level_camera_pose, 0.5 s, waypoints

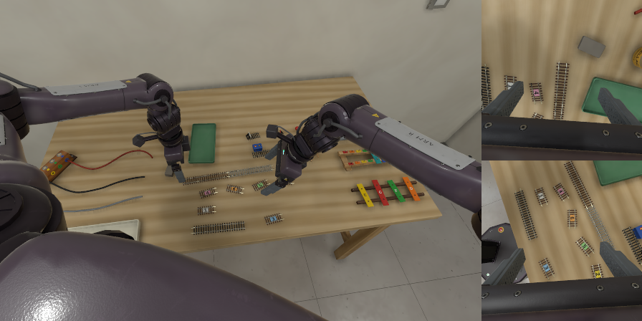R 77 588 370, -47 88 7, 15 0 99, 110. L -195 655 449, 0 100 0, -18 0 98, 110. Camera 773, 0 82 58, 100 0 0
R519647342453588507515500599110 L451664362500600500482500598110

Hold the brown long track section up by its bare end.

R525645341454589501503500600110
